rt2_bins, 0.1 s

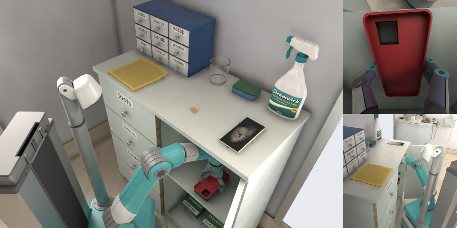R 429 195 490, -1 0 -100, -71 70 0, 73, tips 0 -45 123, 10 42 124, -10 43 123. Camera 271 -464 1478, -2 75 -66, 100 2 -1

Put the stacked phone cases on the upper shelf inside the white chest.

0 130 131 127 128 128 128 114 128 128 128 128 128 128 128 128 128
